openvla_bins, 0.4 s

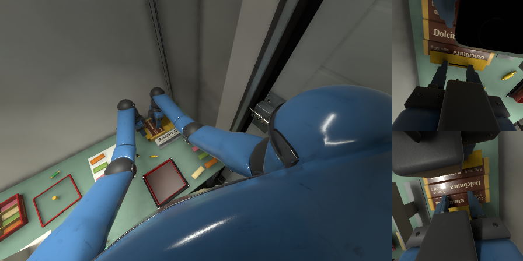R -260 -45 876, -25 66 71, -61 -67 42, 47. L -337 4 845, 0 53 85, 61 67 -42, 47. Base. Camera 768, 0 -53 -85

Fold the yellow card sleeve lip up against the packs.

128 124 122 128 128 128 127 121 134 128 128 128 128 127 128 128 128
